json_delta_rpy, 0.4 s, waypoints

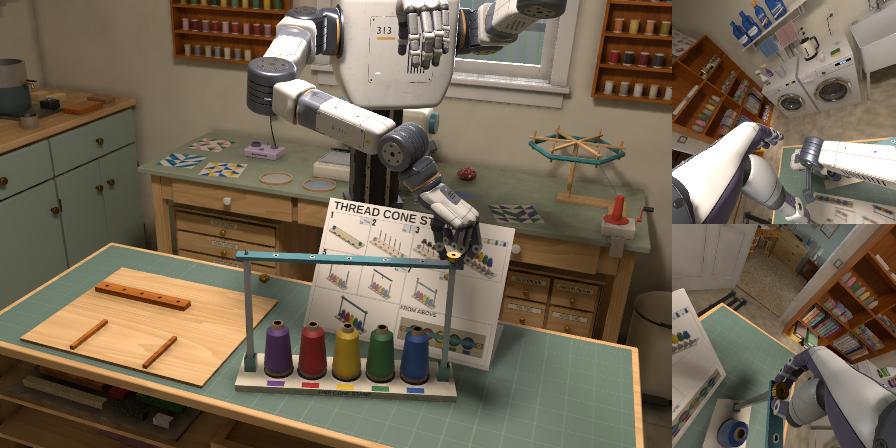R 666 -21 292, 0 0 -100, 56 83 0, 19, tips 14 30 124, 24 64 126, 6 63 125, -10 40 64, -21 40 58. L 558 -96 635, 0 0 -100, -100 0 0, 96, tips 15 12 123, 21 -106 124, 4 -106 125, -13 -107 122, -28 -104 102. Base. Camera 1734 -420 840, -90 15 -40, 16 99 2

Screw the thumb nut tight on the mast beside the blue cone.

{"right": {"position": {"x": 0.0, "y": 0.4, "z": -0.1}, "rotation": {"roll": -0.1, "pitch": -0.1, "yaw": -32.8}, "grip": 0.04, "thumb": {"thumb_x": 1.9, "thumb_y": 11.3, "thumb_z": -2.8}, "index": {"index_x": -0.9, "index_y": -3.9, "index_z": -1.0}, "middle": {"middle_x": -0.1, "middle_y": -5.5, "middle_z": -1.8}, "ring": {"ring_x": 0.1, "ring_y": -0.1, "ring_z": -4.7}, "little": {"little_x": 0.9, "little_y": 0.0, "little_z": -2.8}}, "left": {"position": {"x": -0.5, "y": -0.1, "z": 0.3}}, "base": {"forward": 0.0, "left": -0.1, "turn_left": 0.0}}
